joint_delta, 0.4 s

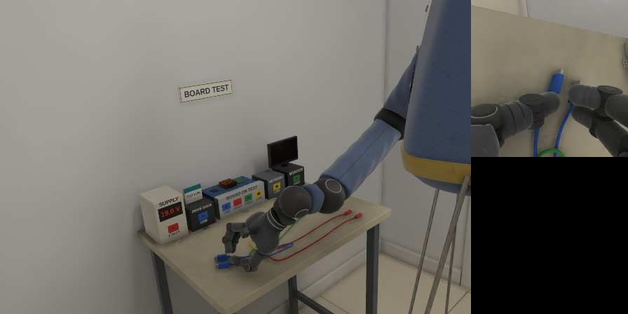R joints 34 35 -92 114 28 -69 88, 612 7 34, 67 15 -73, 72 -41 57, 9, tips 0 0 170, 15 27 160, -15 36 178. Torso joints 915. Base. Camera 53 648 585, 60 -74 -29, -79 -60 -10

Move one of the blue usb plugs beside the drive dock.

R494486514469471515520501t500500500i500500500m500500500 B500500500
